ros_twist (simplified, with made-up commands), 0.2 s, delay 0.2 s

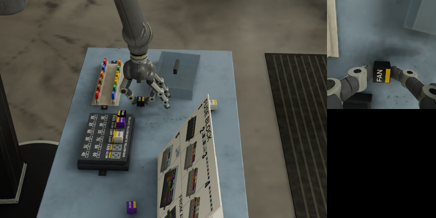R 542 -185 893, 0 0 -100, 100 -4 0, 21, tips 0 -23 175, 30 99 175, 0 22 177, -30 97 176. Camera 574 -1607 2027, 3 77 -64, 100 -4 0

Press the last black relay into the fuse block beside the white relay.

twist: {linear: {x: -0.006, y: -0.016, z: 0.179}, angular: {x: -0.01, y: -0.02, z: -0.20}}
gripper: {position: 0.006}
thumb: {thumb_x: 0.000, thumb_y: 0.000, thumb_z: 0.000}
index: {index_x: 0.000, index_y: -0.005, index_z: 0.001}
middle: {middle_x: 0.000, middle_y: 0.000, middle_z: 0.000}
ring: {ring_x: 0.000, ring_y: 0.000, ring_z: 0.000}
